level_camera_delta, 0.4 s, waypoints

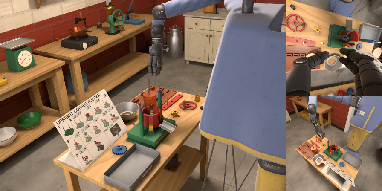R 33 738 1686, -8 96 -28, -47 -28 -84, 31, tips 0 -28 176, 15 26 178, -15 26 178. Base. Camera 1057, -3 47 88, 100 6 0

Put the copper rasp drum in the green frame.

R493499555466550490499t500500500i500500500m500500500 B500500500
